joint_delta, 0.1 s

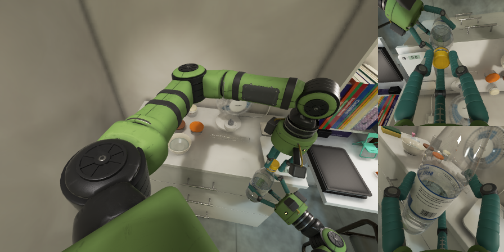R joints 22 -7 -19 58 -87 70 -159, 465 153 110, 1 100 -1, 51 1 86, 83. L joints 85 40 -79 108 89 -99 134, 453 140 247, 1 0 -100, -92 39 -1, 30. Torso joints 742. Camera 97 67 663, 40 58 -71, 82 -57 0

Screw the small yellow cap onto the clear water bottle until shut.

R500500500506503501500492 L495503498503496504385491
